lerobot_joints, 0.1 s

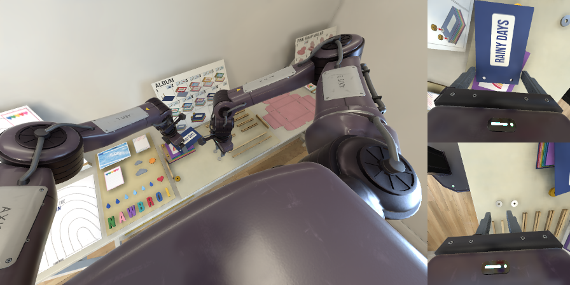R joints 96 54 -123 118 -63 -10 61, 379 -231 100, 0 0 -100, 100 -1 0, 35. L joints 87 -10 -125 54 -52 17 -95, 540 -77 63, 3 -12 -99, -97 -25 0, 104. Torso joints 804. Base. Head -31 58. Camera 116 -37 701, 45 -27 -85, -51 -86 0
{"right_j1.pos": 95.9, "right_j2.pos": 54.4, "right_j3.pos": -122.7, "right_j4.pos": 118.0, "right_j5.pos": -63.2, "right_j6.pos": -9.9, "right_j7.pos": 61.0, "right_grip.pos": 32, "left_j1.pos": 86.6, "left_j2.pos": -9.6, "left_j3.pos": -124.5, "left_j4.pos": 53.7, "left_j5.pos": -52.3, "left_j6.pos": 17.1, "left_j7.pos": -94.5, "left_grip.pos": 95, "t1.pos": 804.3, "forward.pos": 0.0, "left.pos": 0.0, "turn_left.pos": 0.0, "pan.pos": -30.8, "tilt.pos": 58.0}

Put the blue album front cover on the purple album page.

{"right_j1.pos": 95.9, "right_j2.pos": 54.4, "right_j3.pos": -122.7, "right_j4.pos": 118.0, "right_j5.pos": -63.2, "right_j6.pos": -9.9, "right_j7.pos": 61.0, "right_grip.pos": 32, "left_j1.pos": 86.6, "left_j2.pos": -9.6, "left_j3.pos": -124.5, "left_j4.pos": 53.8, "left_j5.pos": -52.3, "left_j6.pos": 17.0, "left_j7.pos": -94.5, "left_grip.pos": 80, "t1.pos": 804.3, "forward.pos": 0.2, "left.pos": -0.1, "turn_left.pos": 0.0, "pan.pos": -30.7, "tilt.pos": 58.0}
